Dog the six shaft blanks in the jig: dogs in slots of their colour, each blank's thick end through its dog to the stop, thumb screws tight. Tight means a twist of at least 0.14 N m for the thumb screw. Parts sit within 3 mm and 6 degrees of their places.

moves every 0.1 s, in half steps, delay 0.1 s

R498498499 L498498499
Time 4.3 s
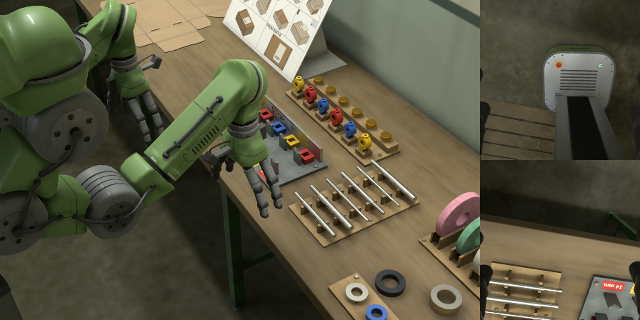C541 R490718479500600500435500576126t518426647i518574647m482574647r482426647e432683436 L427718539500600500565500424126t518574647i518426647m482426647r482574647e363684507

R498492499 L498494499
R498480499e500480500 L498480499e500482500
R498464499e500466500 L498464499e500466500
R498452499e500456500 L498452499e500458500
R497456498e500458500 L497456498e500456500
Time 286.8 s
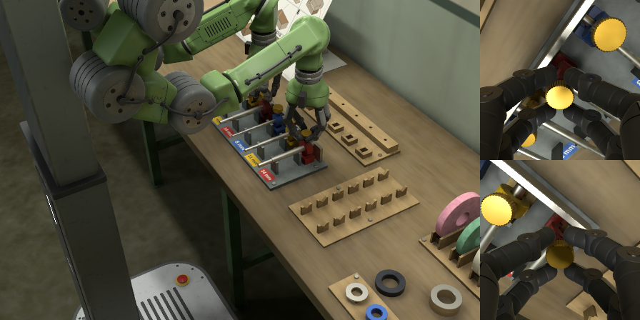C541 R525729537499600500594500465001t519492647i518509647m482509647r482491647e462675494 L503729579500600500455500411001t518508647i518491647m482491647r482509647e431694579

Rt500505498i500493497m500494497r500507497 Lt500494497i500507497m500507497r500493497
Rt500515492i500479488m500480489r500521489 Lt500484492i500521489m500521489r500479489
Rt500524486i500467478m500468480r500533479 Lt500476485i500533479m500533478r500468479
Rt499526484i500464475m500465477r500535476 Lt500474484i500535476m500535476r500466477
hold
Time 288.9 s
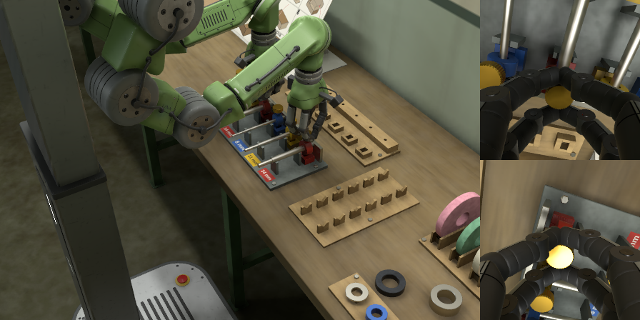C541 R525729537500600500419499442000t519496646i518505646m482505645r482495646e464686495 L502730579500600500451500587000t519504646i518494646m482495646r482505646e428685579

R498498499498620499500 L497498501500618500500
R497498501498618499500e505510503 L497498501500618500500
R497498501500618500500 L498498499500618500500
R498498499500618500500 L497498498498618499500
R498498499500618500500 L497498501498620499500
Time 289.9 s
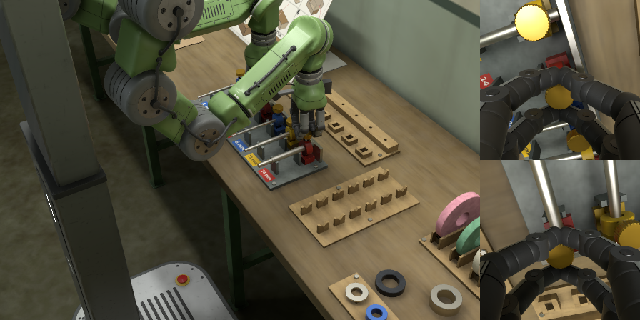C541 R526730537500600500497500600000t519496646i518505646m482505645r482495646e466695497 L503730579500600500600500493000t519504646i518494646m482495646r482505646e426676579

R497498501500618500500 L497498501498618499500e500500500
R498498499500618500500 L497498501498620499500
R498498499500618500500 L497498501500618500500e500506500
R497498501500618500500 L498498499500618500500
R497498501498618499500 L498498499500618500500e500502500
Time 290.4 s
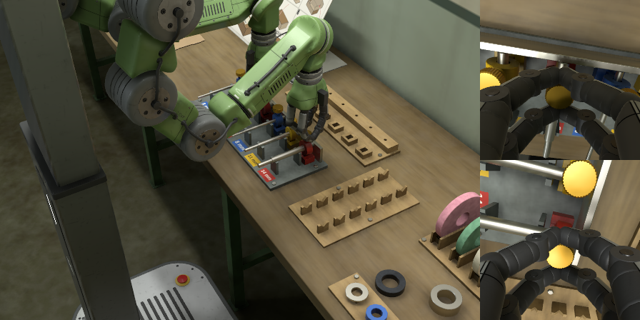C541 R526730537499600500586501550000t519496646i518505646m482505645r482495646e466694497 L502730579499600500541500409000t519504646i518494646m482495646r482505646e426675579

R497498501498618499500 L497498501498618499500
R497498498501620498500e497492498 L497498501498618499500e500498500
R497498498501612498500 L497498501500612500500
R497498501501570498500 L497498501501570498500
R499498502500528500500i500465476 L496498500500528500500
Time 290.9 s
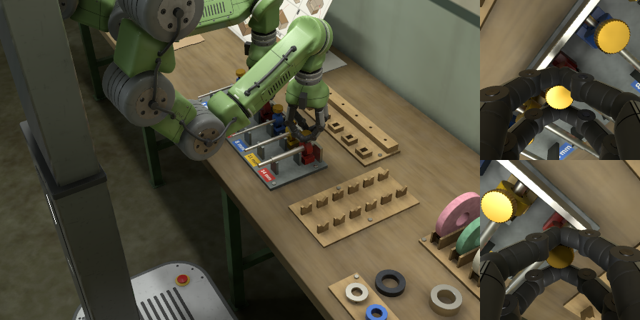C541 R525730537500600500588500453000t519496646i518505646m482505645r482495646e465694497 L503730579500600500444500417000t519504646i518494646m482495646r482505646e426674579

hold
L498498499
hold
hold
Rr500533477 L497498501t500476485i500534477m500533477
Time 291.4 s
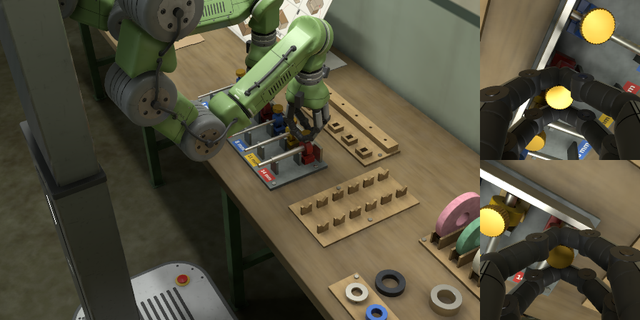C541 R526730537499600500586500448000t519496646i518505646m482505645r482495646e466694497 L502730579499600500440500420000t519504646i518494646m482495646r482505646e426674579

Rt500517490i500474484m500475485r500525485 Lt500483490i500526485m500525485r500475485
Rt500503497i500491495m500492496r500508496 Lt500497497i500508495m500507495r500492496
Rt500493501i500505500m500505501r500494501 Lt500507500i500495500m500494500r500505500
Rt499493501i500507501m500507501r500493501 Lt500507501i500494501m500493501r500507501
Ri500506501 Lr500506501
Ri500505501 Li500496501m500496501
Rt500499500i500502500 Li500497501m500497501
